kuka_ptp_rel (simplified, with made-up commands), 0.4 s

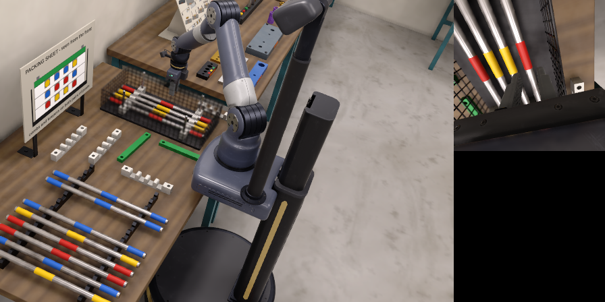R joints 38 50 83 0 47 -38, 448 -297 910, 1 0 -100, 0 -100 0, 27. Torso joints 573. Base. Camera -166 1386 2137, 14 -76 -64, -91 -35 21

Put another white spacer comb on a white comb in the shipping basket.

PTP_REL {A1 8.99, A2 -7.59, A3 5.41, A4 0.10, A5 2.29, A6 -8.31}
